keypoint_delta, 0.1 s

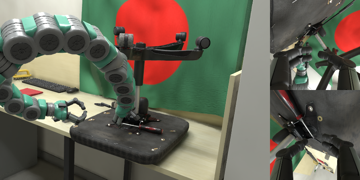R -17 463 1262, -1 74 67, -64 51 -58, 37, tips 0 -28 145, 12 27 147, -12 26 146. L -193 435 1261, 89 13 44, -27 -63 73, 12, tips 0 15 129, 12 -14 130, -12 -14 130. Camera 591, 2 25 97, 100 -7 0

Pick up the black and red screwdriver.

R548494501482499503479493502t500500500i500500499m500501500 L500500500499497504501503497t500500500i500500500m500500500
